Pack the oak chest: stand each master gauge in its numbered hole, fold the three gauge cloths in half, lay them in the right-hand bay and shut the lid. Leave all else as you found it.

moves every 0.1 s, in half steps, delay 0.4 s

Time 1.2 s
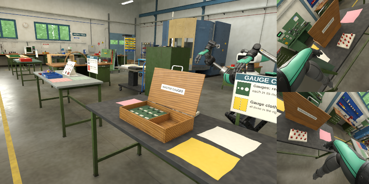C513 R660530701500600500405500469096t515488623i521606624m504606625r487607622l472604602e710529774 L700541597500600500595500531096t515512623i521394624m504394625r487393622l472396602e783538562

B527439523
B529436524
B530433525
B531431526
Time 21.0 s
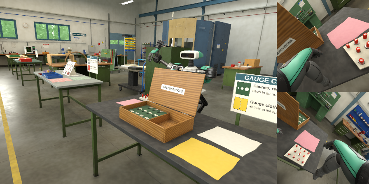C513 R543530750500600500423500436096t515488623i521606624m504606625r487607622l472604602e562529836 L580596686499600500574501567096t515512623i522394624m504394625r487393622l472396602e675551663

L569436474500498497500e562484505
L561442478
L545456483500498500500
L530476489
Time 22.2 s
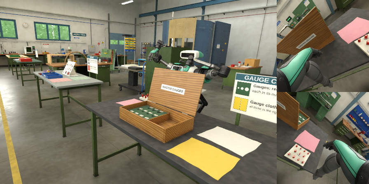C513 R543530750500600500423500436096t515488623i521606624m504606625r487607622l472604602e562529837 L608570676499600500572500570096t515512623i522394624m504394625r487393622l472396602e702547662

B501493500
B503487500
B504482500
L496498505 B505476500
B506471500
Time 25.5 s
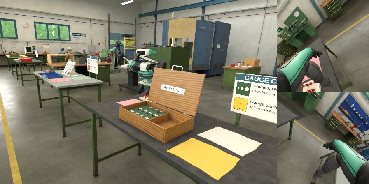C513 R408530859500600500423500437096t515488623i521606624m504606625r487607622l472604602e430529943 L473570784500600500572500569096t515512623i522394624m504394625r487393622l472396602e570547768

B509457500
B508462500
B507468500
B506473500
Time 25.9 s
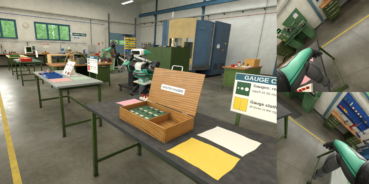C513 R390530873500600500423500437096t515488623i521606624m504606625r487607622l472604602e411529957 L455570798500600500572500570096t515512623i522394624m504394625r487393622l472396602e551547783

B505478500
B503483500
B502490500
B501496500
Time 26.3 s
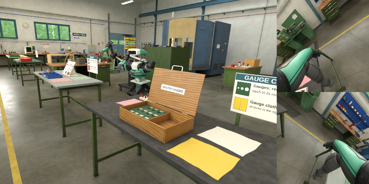C513 R378530883500600500423500437096t515488623i521606624m504606625r487607622l472604602e398529968 L443570808500600500572500569096t515512623i522394624m504394625r487393622l472396602e538547793

hold
B502500500
B504500500
B506500500
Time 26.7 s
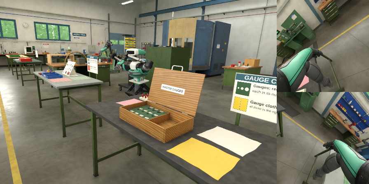C513 R373530887500600500423500437096t515488623i521606624m504606625r487607622l472604602e392529972 L438570812500600500572500569096t515512623i522394624m504394625r487393622l472396602e533547798

B507499500
B509499500
B511500500
B512500500
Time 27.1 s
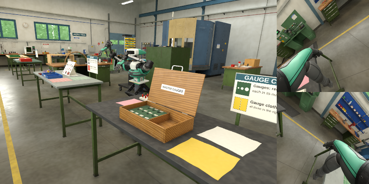C513 R374530885500600500423500437096t515488623i521606624m504606625r487607622l472604602e392529972 L438570811499600500572500570096t515512623i522394624m504394625r487393622l472396602e532547797

B514500500
B515500500
B517500500
B519499500
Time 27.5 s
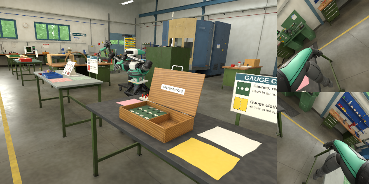C513 R370530884500600500423500437096t515488623i521606624m504606625r487607622l472604602e389529970 L435570809499600500572500569096t515512623i522394624m504394625r487393622l472396602e529547795

B521499500
B522500500
B523500500
B525500500
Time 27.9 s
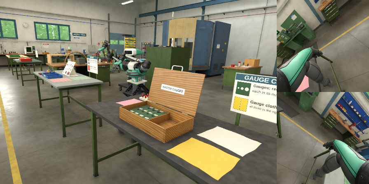C513 R365530879500600500423500437096t515488623i521606624m504606625r487607622l472604602e384529966 L430570805499600500572500569096t515512623i522394624m504394625r487393622l472396602e525547792

B527499500
B528499500
B529499501
B530500501
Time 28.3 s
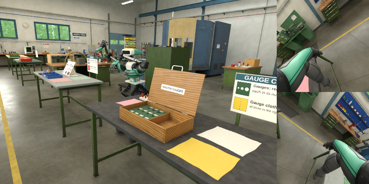C513 R358530874500600500423500437096t515488623i521606624m504606625r487607622l472604602e377529960 L422570799499600500572500569096t515512623i522394624m504394625r487393622l472396602e518547786

B532500500
B533500500
B535499500
B536499500
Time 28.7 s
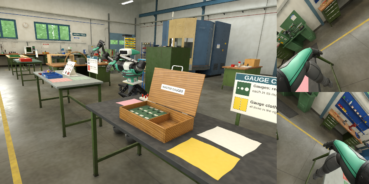C513 R348530866500600500423500436096t515488623i521606624m504606625r487607622l472604602e368529954 L413570792500600500572500570096t515512623i522394624m504394625r487393622l472396602e509547779

B537499500
B537499500
B539499500
B540500500
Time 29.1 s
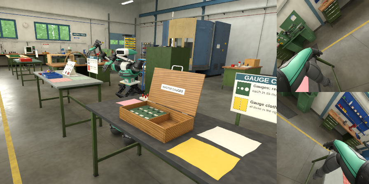C513 R338530858500600500423500436096t515488623i521606624m504606625r487607622l472604602e358529945 L403570783499600500572500570096t515512623i522394624m504394625r487393622l472396602e499547771

B541500500
B541499500
B542499500
B543499500
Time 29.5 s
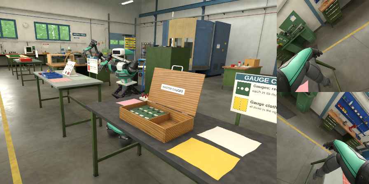C513 R326530848500600500423500436096t515488623i521606624m504606625r487607622l472604602e346529936 L390570774499600500572500570096t515512623i522394624m504394625r487393622l472396602e486547761

B544499500
B545499501
B546500501
B546500500
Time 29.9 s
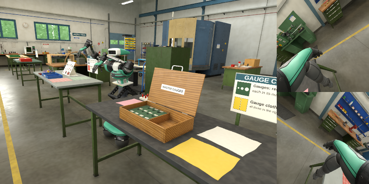C513 R312530838500600500423500436096t515488623i521606624m504606625r487607622l472604602e332529925 L377570763500600500572500570096t515512623i522394624m504394625r487393622l472396602e473547751

B546499500
B547499500
B548499500
B548499500
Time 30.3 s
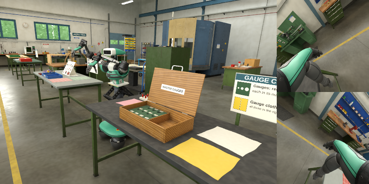C513 R298530826500600500423500436096t515488623i521606624m504606625r487607622l472604602e318529914 L363570751500600500572500570096t515512623i522394624m504394625r487393622l472396602e459547740

B548499500
B548499500
B548499500
B548499501
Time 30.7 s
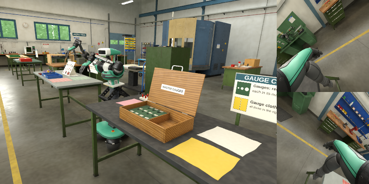C513 R283530814500600500423500436096t515488623i521606624m504606625r487607622l472604602e303529902 L348570740499600500572500570096t515512623i522394624m504394625r487393622l472396602e444547728

B548499500
B548499500
B548499500
B548499501
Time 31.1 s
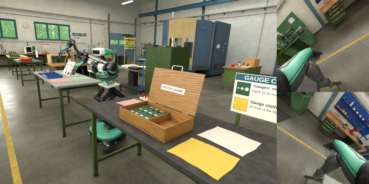C513 R267530802500600500423500436096t515488623i521606624m504606625r487607622l472604602e288529889 L332570727499600500572500570096t515512623i522394624m504394625r487393622l472396602e429547715

B548499500
B548499500
B547500500
B547500500
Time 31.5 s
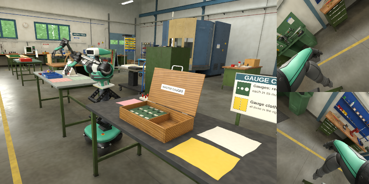C513 R252530789500600500423500436096t515488623i521606624m504606625r487607622l472604602e272529877 L317570715500600500572500570096t515512623i522394624m504394625r487393622l472396602e413547703

B546499500
B546499500
B545499500
B545499500
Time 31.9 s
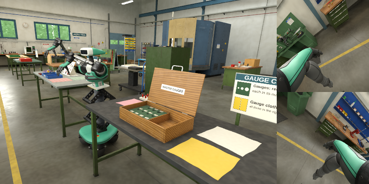C513 R237530777500600500423500436096t515488623i521606624m504606625r487607622l472604602e257529865 L302570703500600500572500570096t515512623i522394624m504394625r487393622l472396602e398547691

B544499500
B543499501
B542499500
B541499500
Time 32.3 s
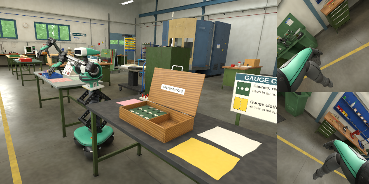C513 R222530766500600500423500436096t515488623i521606624m504606625r487607622l472604602e242529853 L287570691500600500572500570096t515512623i522394624m504394625r487393622l472396602e384547679

B540500500
B539500501
B539499500
B538499500
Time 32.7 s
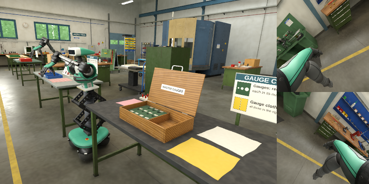C513 R210530756500600500423500436096t515488623i521606624m504606625r487607622l472604602e228529842 L275570682500600500572500570096t515512623i522394624m504394625r487393622l472396602e370547669

B537499500
B535500500
B534499500
B532500500
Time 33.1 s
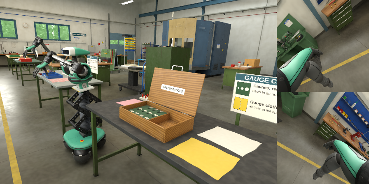C513 R196530744500600500423500436096t515488623i521606624m504606625r487607622l472604602e216529832 L261570670499600500572500570096t515512623i522394624m504394625r487393622l472396602e357547658

B531499500
B530500500
B529499500
B528500500
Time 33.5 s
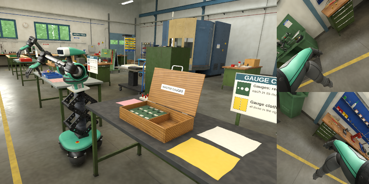C513 R185530735500600500423500436096t515488623i521606624m504606625r487607622l472604602e204529823 L250570661500600500572500570096t515512623i522394624m504394625r487393622l472396602e346547649

B526499500
B524500501
B523500500
B522500500
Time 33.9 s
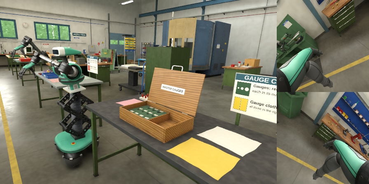C513 R175530728500600500423500436096t515488623i521606624m504606625r487607622l472604602e195529815 L241570654500600500572500570096t515512623i522394624m504394625r487393622l472396602e336547642

B520499500
B518499501
B516500500
B515500500
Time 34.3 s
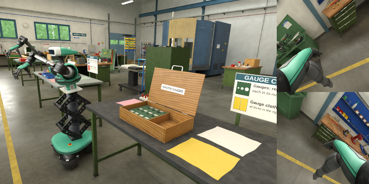C513 R168530722500600500423500436096t515488623i521606624m504606625r487607622l472604602e187529809 L233570648500600500572500570096t515512623i522394624m504394625r487393622l472396602e329547635

B513500500
B512500500
B510500500
B509500500
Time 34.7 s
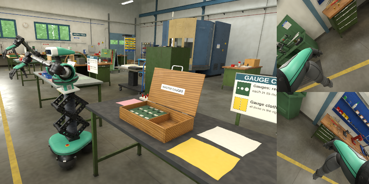C513 R162530717500600500423500436096t515488623i521606624m504606625r487607622l472604602e181529804 L227570643500600500571500570096t515512623i522394624m504394625r487393622l472396602e322547631

B507499500
B505500500
hold
B501500500
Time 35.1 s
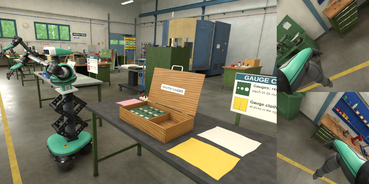C513 R159530714500600500423500436096t515488623i521606624m504606625r487607622l472604602e177529801 L224570640500600500571500570096t515512623i522394624m504394625r487393622l472396602e319547627

B502500501
B504500505
B506500510
B509500515
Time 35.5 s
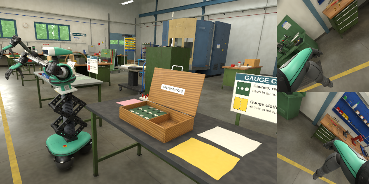C513 R157530713500600500423500436096t515488623i521606624m504606625r487607622l472604602e175529799 L222570639500600500571500570096t515512623i522394624m504394625r487393622l472396602e317547626

B513500519
B516500524
B518500529
B521501533
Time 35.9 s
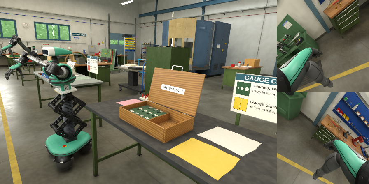C513 R157530711500600500424500435096t515488623i521606624m504606625r487607622l472604602e174529797 L223570638499600500570500571096t515512623i522394624m504394625r487393622l472396602e318547626

B524501537
B527501541
B529501545
B531501548
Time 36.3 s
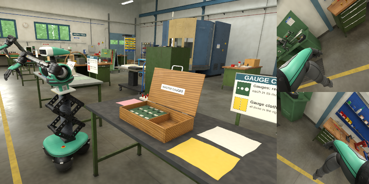C513 R154530697500600500429500429096t515488623i521606624m504606625r487607622l472604602e166529786 L226570629500600500565500576096t515512623i522394624m504394625r487393622l472396602e321547624

B533502551
B535502555
B537502558
B539502561
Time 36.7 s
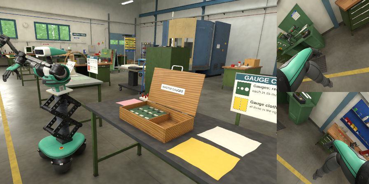C513 R153530674500600500438500421096t515488623i521606624m504606625r487607622l472604602e155529766 L233570615499600500555500583096t515512623i522394624m504394625r487393622l472396602e327547622

B541502563
B543503566
B543503568
B544503569
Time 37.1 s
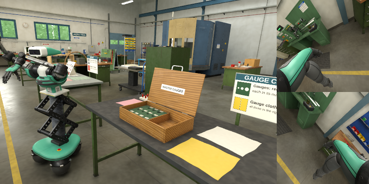C513 R156530645500600500451500413096t515488623i521606624m504606625r487607622l472604602e143529736 L244570599499600500542500591096t515512623i522394624m504394625r487393622l472396602e335547621

B545503570
B546503571
B546503572
B547503573
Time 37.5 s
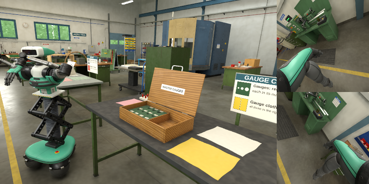C513 R165530611500600500468500405096t515488623i521606624m504606625r487607622l472604602e136529699 L260570582500600500524500597096t515512623i522394624m504394625r487393622l472396602e346547621

B547503573
B547503573
B546503572
B546503571
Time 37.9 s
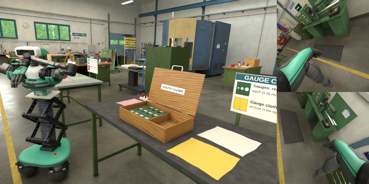C513 R182530577500600500488500401096t515488623i521606624m504606625r487607622l472604602e135529657 L280570568500600500504500600096t515512623i522394624m504394625r487393622l472396602e357547623

B545503569
B544503568
B543503567
B541502565
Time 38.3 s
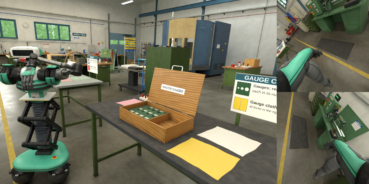C513 R202530550500600500506500400096t515488623i521606624m504606625r487607622l472604602e143529615 L301570559500600500486500599096t515512623i522394624m504394625r487393622l472396602e367547627

B540502563
B538502560
B537502557
B535502554
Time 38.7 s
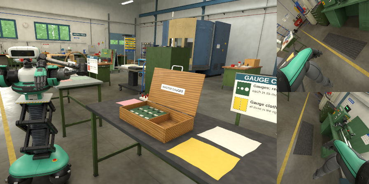C513 R233530522500600500528500404096t515488623i521606624m504606625r487607622l472604602e159529578 L327570553500600500464500593096t515512623i522394624m504394625r487393622l472396602e376547633

B533501551
B530501547
B528501543
B526501540
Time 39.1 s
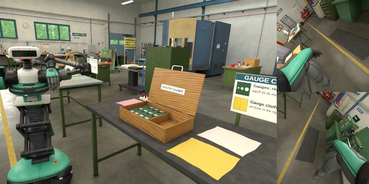C513 R261530507500600500544500410096t515488623i521606624m504606625r487607622l472604602e179529548 L348570552500600500449500586096t515512623i522394624m504394625r487393622l472396602e383547640

B523501536
B520501531
B517501527
B514500523
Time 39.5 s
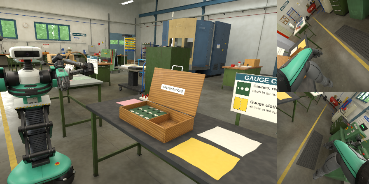C513 R281530498500600500554500416096t515488623i521606624m504606625r487607622l472604602e198529527 L363570554500600500439500580096t515512623i522394624m504394625r487393622l472396602e387547646

B511500518
B509500513
B506500508
hold
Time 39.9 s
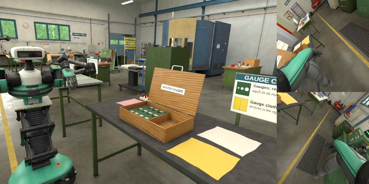C513 R300530493500600500562500422096t515488623i521606624m504606625r487607622l472604602e212529515 L375570557500600500432500573096t515512623i522394624m504394625r487393622l472396602e390547651

hold
hold
hold
hold
